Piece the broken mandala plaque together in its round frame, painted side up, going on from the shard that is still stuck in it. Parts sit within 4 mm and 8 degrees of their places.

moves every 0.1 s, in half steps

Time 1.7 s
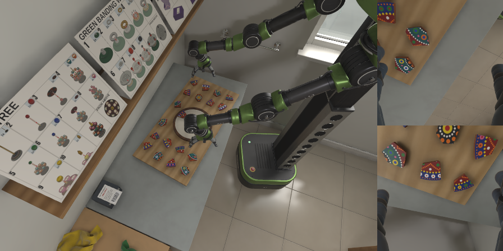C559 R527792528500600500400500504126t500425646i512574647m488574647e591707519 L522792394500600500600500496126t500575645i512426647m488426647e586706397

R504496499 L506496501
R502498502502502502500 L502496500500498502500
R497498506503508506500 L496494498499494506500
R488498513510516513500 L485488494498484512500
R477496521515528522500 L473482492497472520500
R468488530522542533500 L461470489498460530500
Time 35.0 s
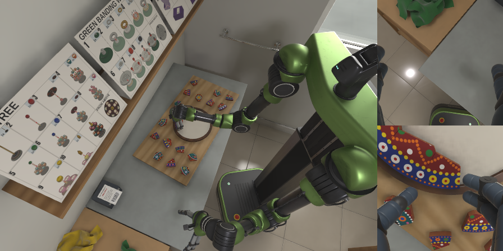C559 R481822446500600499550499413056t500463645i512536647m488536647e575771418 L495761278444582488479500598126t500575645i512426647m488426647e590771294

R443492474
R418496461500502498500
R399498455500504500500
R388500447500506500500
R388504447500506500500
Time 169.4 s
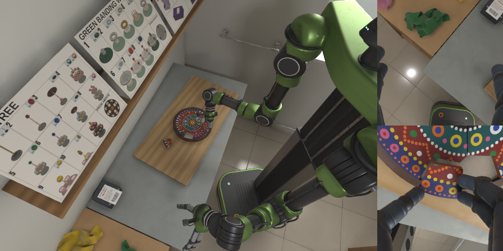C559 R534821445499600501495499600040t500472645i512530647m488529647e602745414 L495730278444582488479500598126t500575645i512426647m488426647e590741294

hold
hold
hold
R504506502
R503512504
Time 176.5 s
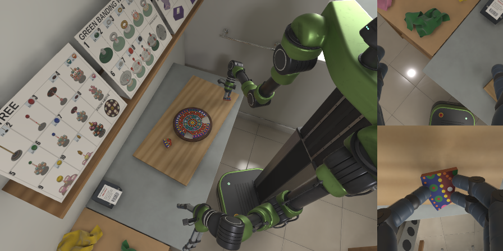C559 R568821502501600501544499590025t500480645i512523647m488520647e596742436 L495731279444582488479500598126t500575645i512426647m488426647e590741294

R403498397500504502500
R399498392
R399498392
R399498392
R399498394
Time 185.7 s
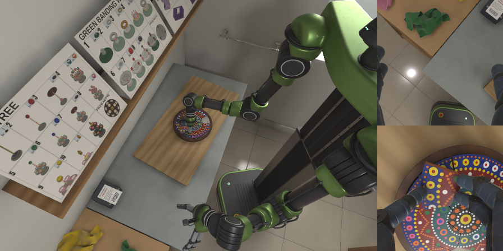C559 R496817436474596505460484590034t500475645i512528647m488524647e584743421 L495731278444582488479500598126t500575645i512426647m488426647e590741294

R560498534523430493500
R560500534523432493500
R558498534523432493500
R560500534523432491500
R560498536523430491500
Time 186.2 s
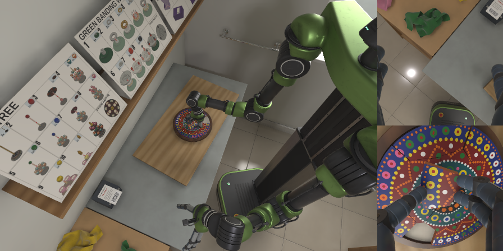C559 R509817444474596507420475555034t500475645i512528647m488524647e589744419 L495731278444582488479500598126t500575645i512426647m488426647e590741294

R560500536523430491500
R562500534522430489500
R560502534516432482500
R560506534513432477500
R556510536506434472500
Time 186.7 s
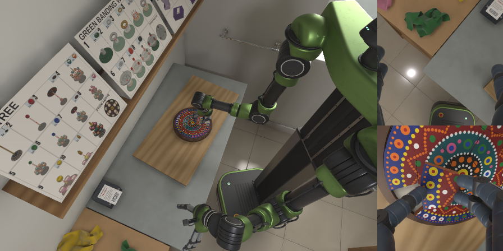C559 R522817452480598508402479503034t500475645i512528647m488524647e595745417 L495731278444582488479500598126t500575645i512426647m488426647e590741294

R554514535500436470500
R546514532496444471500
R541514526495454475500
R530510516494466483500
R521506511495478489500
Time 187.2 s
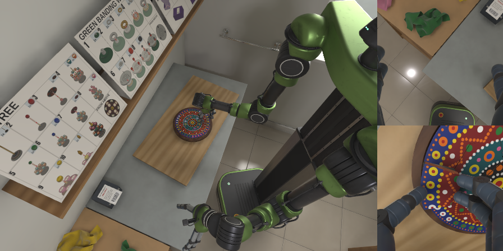C559 R531821458496600501406497466034t500475645i512528647m488524647e594745417 L495731278444582488479500598126t500575645i512426647m488426647e590741294

hold
hold
R502500500
hold
hold
R502504500
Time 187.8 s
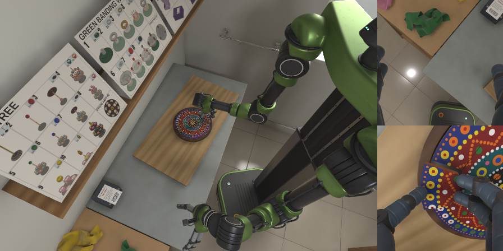C559 R533821459499600500408499460034t500475645i512528647m488524647e594745418 L495731278444582488479500598126t500575645i512426647m488426647e590741294

R502510502
R502514502
R500514502
R496510498
R492506497
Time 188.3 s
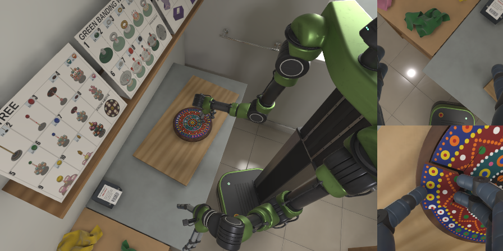C559 R533824459499600500408499460034t500475645i512528647m488524647e593744418 L495731278444582488479500598126t500575645i512426647m488426647e590741294

R492502497
R494502497
R496502498
hold
R500504500
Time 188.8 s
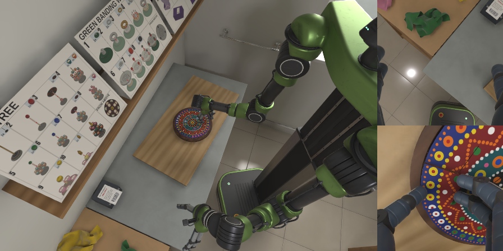C559 R531825458499600500408499460034t500475645i512528647m488524647e591744419 L495731278444582488479500598126t500575645i512426647m488426647e590741294

R502504500
R502504500
hold
hold
hold
R502496500i500491498m500493498
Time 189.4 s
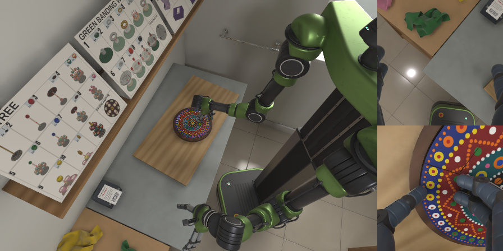C559 R531826458499600500408499460034t500475645i512528647m488524647e591744419 L495731278444582488479500598126t500575645i512426647m488426647e590741294

R502494500t500502499i500497499m500500499
R502488500t500489500i500508500m500512500
R502480500t500480500i500516500m500520500
R502462500t500480500i500517500m500520500
R502446500t500487500m500512500
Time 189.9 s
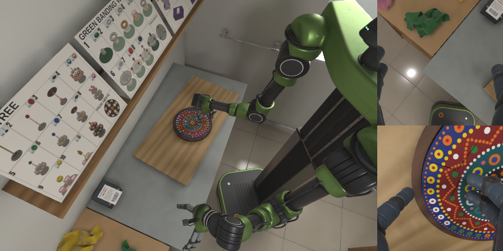C559 R531823458499600500408499460064t500459646i512540647m488540647e592744418 L495731278444582488479500598126t500575645i512426647m488426647e590741294

R502436500
R502436498
R502452500
R502470500
hold
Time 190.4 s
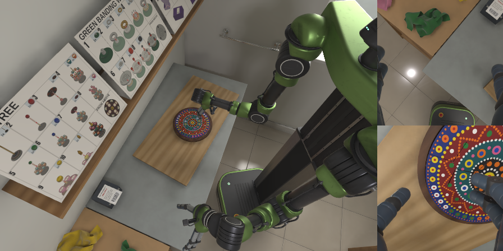C559 R531811458499600500408499460074t500454645i512545647m488545647e594745417 L495731278444582488479500598126t500575645i512426647m488426647e590741294

hold
hold
R509494505500498500500
R521486513500496500500
R543472524500492502500
R562458536502488502500
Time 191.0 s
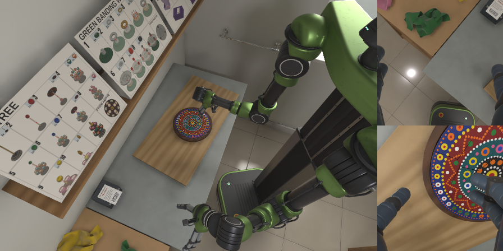C559 R534809461499600500409499458074t500454645i512545647m488545647e596745417 L495731278444582488479500598126t500575645i512426647m488426647e590741294

R588442552502484500500
R605430562502484498500
R603432560500484498500
R588442552500488498500
R564458537500492498500
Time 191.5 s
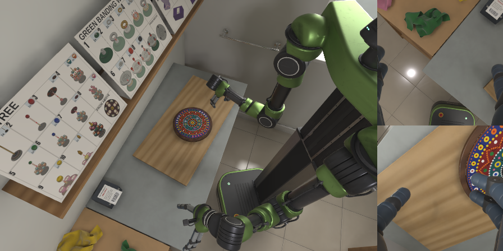C559 R552796472498600499414498449074t500454645i512545647m488545647e606745410 L495731278444582488479500598126t500575645i512426647m488426647e590741294

R541472526502494498500
R523486513
L502498500
R504498501500500500500
hold
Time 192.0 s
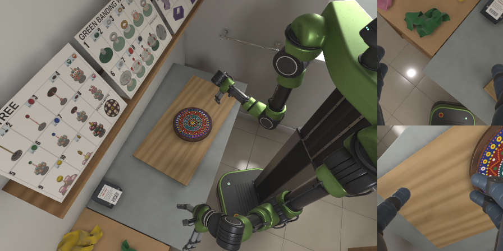C559 R559792476499600500416499446074t500454645i512545647m488545647e607744408 L495731278444582488479500598126t500575645i512426647m488426647e590741294

hold
hold
R502500500
hold
hold
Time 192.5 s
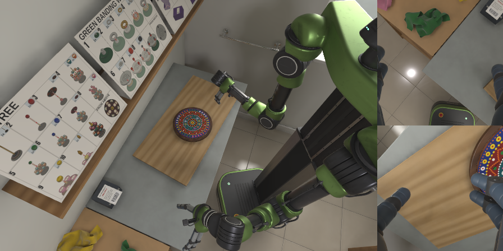C559 R558792476499600500416499446074t500454645i512545647m488545647e607744409 L495731278444582488479500598126t500575645i512426647m488426647e590741294

hold
hold
hold
hold
hold
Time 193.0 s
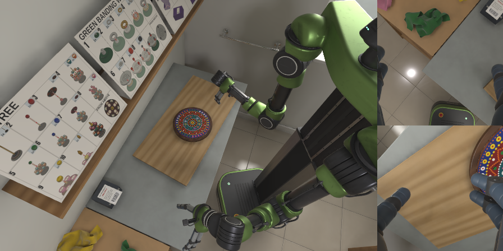C559 R558792476499600500416499446074t500454645i512545647m488545647e607744409 L495731278444582488479500598126t500575645i512426647m488426647e590741294

done
